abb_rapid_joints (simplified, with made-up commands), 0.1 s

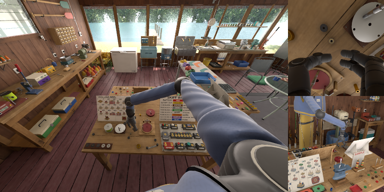R joints 75 31 -107 95 -66 -15 136, 708 -134 42, 0 0 -100, 96 28 0, 22, tips 0 -23 158, 15 21 160, -15 22 160. Torso joints 922. Base. Camera 138 -38 936, 72 -28 -63, -37 -93 0
MoveAbsJ [75.0,30.8,-106.9,94.6,-66.2,-14.9,136.1], v10, fine, tool0;
g_MoveTo 21.7;
Set_thumb [0.0,-22.8,158.4];
Set_index [15.2,21.4,160.0];
Set_middle [-15.2,21.5,160.0];
Set_torso [921.9];
Set_base [0.0,0.0,0.0];

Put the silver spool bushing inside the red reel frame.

MoveAbsJ [75.2,30.7,-107.0,95.1,-66.2,-15.0,136.7], v20, fine, tool0;
g_MoveTo 22.0;
Set_thumb [0.0,-23.5,158.8];
Set_index [15.2,21.7,160.2];
Set_base [-0.1,0.0,0.0];
